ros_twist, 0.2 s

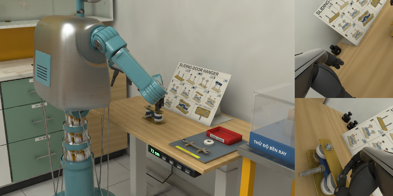R 424 -160 68, 0 -1 -100, 84 55 -1, 2, tips 18 33 106, 18 58 108, 7 44 67. L 417 199 143, 0 0 -100, -93 36 0, 96, tips 15 12 123, 21 -106 124, 4 -106 125. Base. Camera -779 -1623 749, 58 76 -31, 79 -61 0

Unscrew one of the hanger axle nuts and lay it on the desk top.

right_twist: {linear: {x: 0.004, y: 0.004, z: 0.004}, angular: {x: 0.01, y: -0.01, z: 1.73}}
right_gripper: {position: 0.000}
right_thumb: {thumb_x: 0.000, thumb_y: 0.000, thumb_z: 0.000}
right_index: {index_x: 0.000, index_y: 0.000, index_z: 0.000}
right_middle: {middle_x: 0.000, middle_y: 0.000, middle_z: 0.000}
left_twist: {linear: {x: 0.000, y: 0.000, z: 0.000}, angular: {x: 0.00, y: 0.00, z: 0.00}}
left_gripper: {position: 0.096}
left_thumb: {thumb_x: 0.000, thumb_y: 0.000, thumb_z: 0.000}
left_index: {index_x: 0.000, index_y: 0.000, index_z: 0.000}
left_middle: {middle_x: 0.000, middle_y: 0.000, middle_z: 0.000}
cmd_vel: {linear: {x: 0.000, y: 0.000}, angular: {z: 0.00}}
